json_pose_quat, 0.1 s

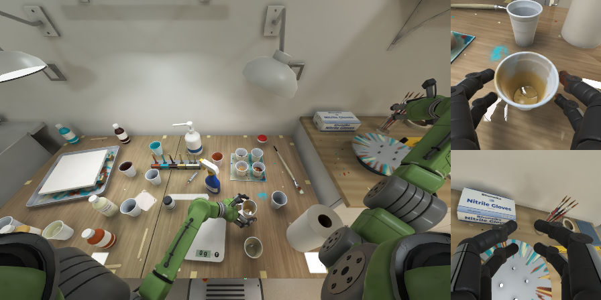R 625 -702 422, 79 -36 -50, -10 -88 47, 22, tips 18 -19 146, 18 19 146, -18 19 146, -18 -19 146. L 369 -105 47, 20 -79 -58, -97 -25 0, 82, tips 18 49 146, 18 -49 147, -18 -49 147, -18 49 146. Base. Head 0 48. Camera 111 -2 752, 67 0 -74, 0 -100 0
{"right": {"position": [0.625, -0.702, 0.422], "rotation": [0.240, 0.864, 0.061, 0.438], "gripper": 0.022, "thumb": [0.018, -0.019, 0.146], "index": [0.018, 0.019, 0.146], "middle": [-0.018, 0.019, 0.146], "ring": [-0.018, -0.019, 0.146]}, "left": {"position": [0.369, -0.105, 0.047], "rotation": [0.280, 0.702, -0.545, 0.363], "gripper": 0.082, "thumb": [0.018, 0.049, 0.146], "index": [0.018, -0.049, 0.147], "middle": [-0.018, -0.049, 0.147], "ring": [-0.018, 0.049, 0.146]}, "base": [0.000, 0.000, 0.000], "head": [-0.001, 0.838]}

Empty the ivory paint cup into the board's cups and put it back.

{"right": {"gripper": 0.021, "thumb": [0.018, -0.018, 0.146]}, "left": {"gripper": 0.084, "thumb": [0.018, 0.050, 0.146], "index": [0.018, -0.050, 0.147], "middle": [-0.018, -0.050, 0.146], "ring": [-0.018, 0.050, 0.146]}}
